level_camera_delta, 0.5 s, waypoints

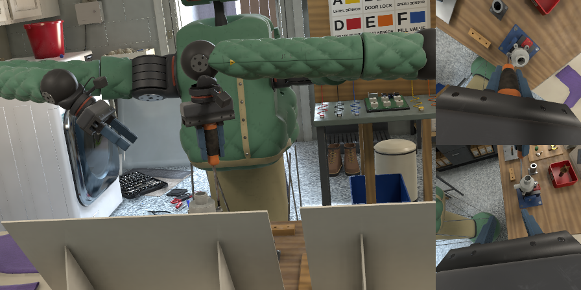R -259 341 1367, 70 71 -10, -14 0 -99, 55. L -56 365 1264, 0 100 0, -97 0 -26, 29. Camera 584, -3 27 96, 99 12 0

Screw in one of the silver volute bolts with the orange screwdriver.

R500500500 L500502500500446500471
